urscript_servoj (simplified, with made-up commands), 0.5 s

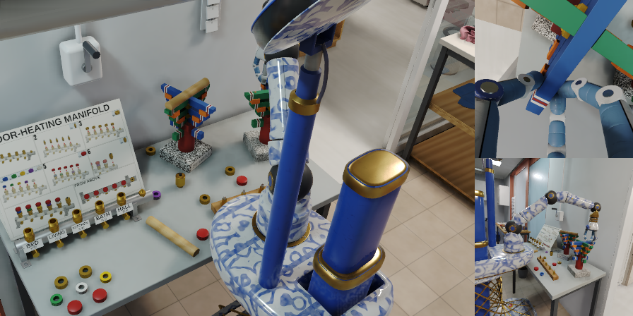R joints 28 41 -14 63 8 77 -112, 521 -328 988, -3 -1 -100, 30 95 -2, 14, tips 0 -21 147, 6 10 143, -7 10 143. Torso joints 490. Base. Camera -596 801 1964, 56 -52 -64, -62 -78 9
servoj([0.4809, 0.7187, -0.2362, 1.1079, 0.1329, 1.3436, -1.9599])
rq_move(230)
set_thumb([0.000, -0.021, 0.147])
set_index([0.006, 0.010, 0.143])
set_middle([-0.007, 0.010, 0.143])
set_torso([0.490])
set_base([0.000, 0.000, 0.0000])

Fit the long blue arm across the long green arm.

rq_move(189)
set_thumb([0.000, -0.028, 0.147])
set_index([0.022, 0.014, 0.146])
set_middle([-0.022, 0.014, 0.147])
